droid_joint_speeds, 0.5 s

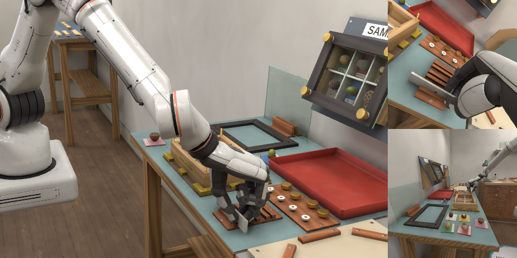R joints 61 25 103 43 49 -111, 471 -454 34, 7 -1 -100, 100 -5 7, 1, tips 21 56 175, 33 78 178, 9 78 177, -14 57 87, -29 57 79. Torso joints 469. Base. Camera 19 -1267 555, 37 87 -33, 92 -39 1

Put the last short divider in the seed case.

[0.00, -0.05, -0.02, -0.08, 0.05, 0.07, 1.00, 0.000, 0.000, 0.000, 0.000, 0.000, 0.000, 0.000, 0.000, 0.000, -0.002, 0.003, -0.011, -0.002, 0.003, -0.006, 0.000, 0.000, 0.000, 0.000]
